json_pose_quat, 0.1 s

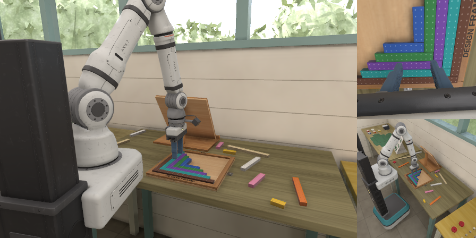R 360 -189 67, 0 -1 -100, -99 15 0, 50. Base. Camera -539 -412 440, 94 23 -24, 23 -97 -2
{"arm": {"position": [0.360, -0.189, 0.067], "rotation": [0.001, 0.652, -0.758, 0.003], "gripper": 0.050}, "base": [0.000, 0.000, 0.000]}

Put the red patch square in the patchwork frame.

{"arm": {"position": [0.372, -0.135, 0.068], "rotation": [0.001, 0.666, -0.746, 0.001], "gripper": 0.056}}
